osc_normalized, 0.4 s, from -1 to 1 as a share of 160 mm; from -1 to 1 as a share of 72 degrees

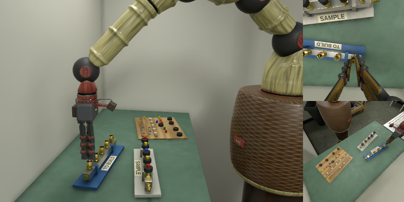R 750 -47 950, 0 0 -100, 26 97 0, 13. Base. Camera 771 769 1333, -27 -93 -24, -96 27 3

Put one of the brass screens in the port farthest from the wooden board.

[0.000, 0.002, -0.072, 0.000, 0.000, 0.000, 0.84, 0.000, 0.000, 0.000]
